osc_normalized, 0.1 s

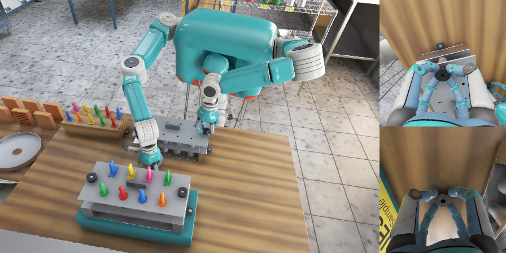R 582 -98 19, 0 1 -100, -84 54 0, 31, tips 0 -21 123, 23 0 123, 0 23 123, -23 0 123. L 392 55 121, 0 0 -100, 73 68 0, 21, tips 0 17 122, 17 0 122, 0 -18 122, -18 0 122. Camera 1059 209 810, -67 -23 -70, -36 93 5

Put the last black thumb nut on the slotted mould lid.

[0.000, 0.000, 0.000, 0.000, 0.000, 0.000, 0.62, 0.000, 0.013, 0.001, -0.007, 0.000, 0.001, 0.000, -0.007, 0.002, 0.007, 0.000, 0.001, 0.000, 0.000, 0.000, 0.000, 0.000, 0.000, 0.89, 0.000, 0.000, 0.000, 0.000, 0.000, 0.000, 0.000, 0.000, 0.000, 0.000, 0.000, 0.000]
